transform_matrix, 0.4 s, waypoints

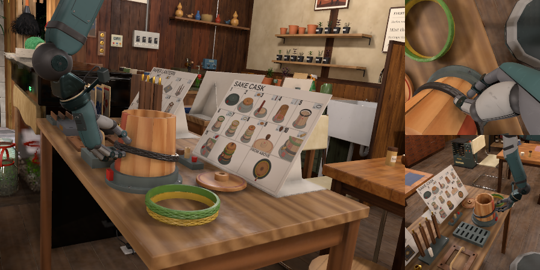R 402 176 119, 75 58 -33, -16 -33 -93, 14, tips 36 49 120, 21 79 127, 4 77 127. Base. Camera 360 -691 323, 26 94 -20, 96 -25 9
matrix: 0.647 -0.163 0.745 0.402 -0.748 -0.328 0.578 0.176 0.150 -0.931 -0.334 0.119; gripper: 0.014; thumb: 0.036 0.049 0.120; index: 0.021 0.079 0.127; middle: 0.004 0.077 0.127
base: 0.000 0.000 0.000

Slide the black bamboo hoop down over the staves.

matrix: 0.647 -0.163 0.745 0.403 -0.748 -0.327 0.578 0.177 0.149 -0.931 -0.333 0.098; gripper: 0.015; thumb: 0.039 0.049 0.119; index: 0.021 0.079 0.126
